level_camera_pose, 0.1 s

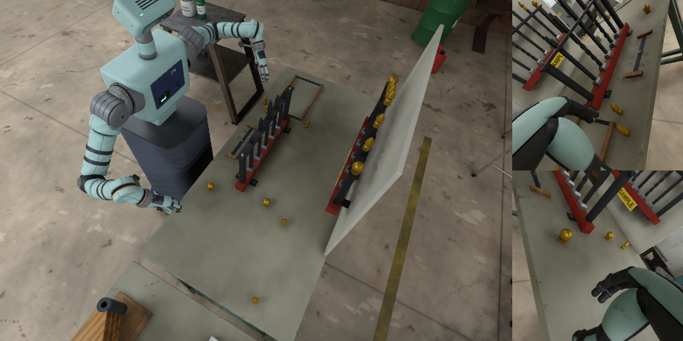R -295 937 428, 0 100 1, 100 0 3, 48, tips 12 9 104, 20 69 105, 5 70 105. L 53 873 1151, 0 100 0, -45 0 89, 81, tips 13 10 103, 20 -88 105, 5 -89 105. Base. Camera 1015, 3 84 54, 100 -4 0
R426734357500600501600500503048t500500500i500500500m500500500 L513718538500600500455500589081t500500500i500500500m500500500 B500500500

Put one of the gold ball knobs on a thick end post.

Li500499499 B501503500
